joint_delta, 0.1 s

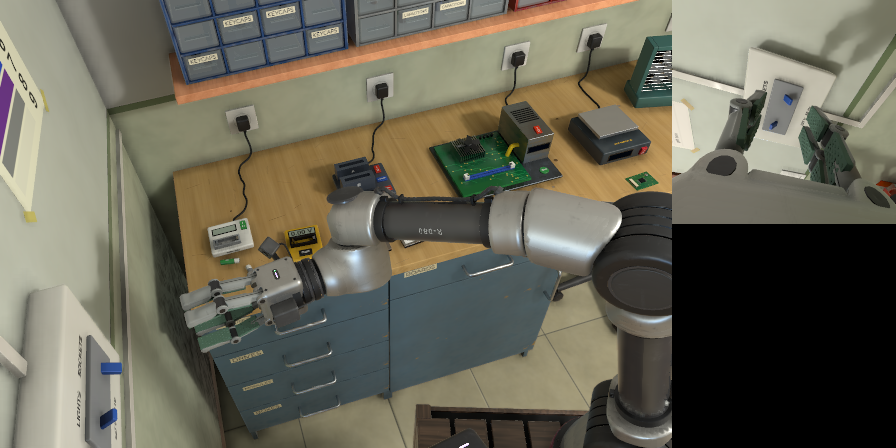R joints -69 8 101 106 49 -25, 298 566 1308, -43 90 -2, 0 -2 -100, 55. Camera -111 302 1984, 65 10 -75, 6 -100 -7

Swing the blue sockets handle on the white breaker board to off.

R504497504499504500540
